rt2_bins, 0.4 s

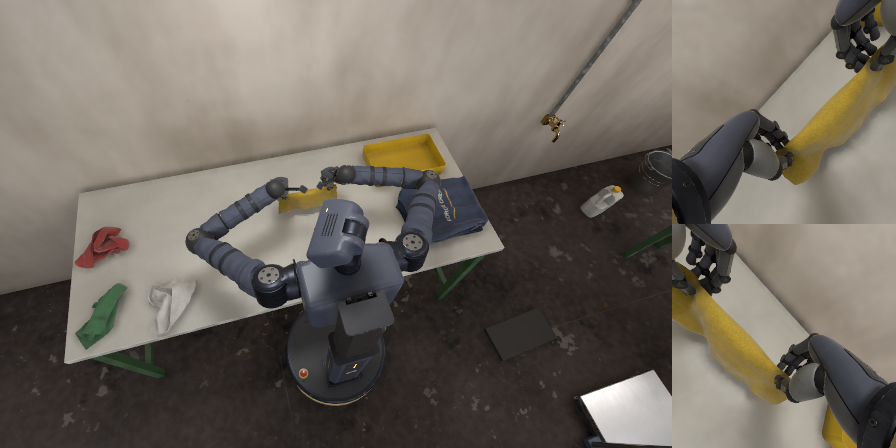R 530 -82 946, 0 0 -100, 97 24 0, 6, tips 16 40 122, 21 62 125, 4 61 124, -12 57 121, -28 59 109. L 529 107 945, 0 0 -100, -97 24 0, 6, tips 16 -39 122, 20 -60 125, 4 -60 125, -13 -55 122, -28 -57 110. Base. Camera -318 183 2170, 47 -18 -87, -27 -96 5

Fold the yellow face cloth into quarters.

0 143 128 106 126 136 129 255 128 128 128 128 128 128 128 128 128 128 128 128 128 128 128 143 128 106 130 137 128 255 128 128 128 128 128 128 128 128 128 128 128 128 128 128 128 128 128 128
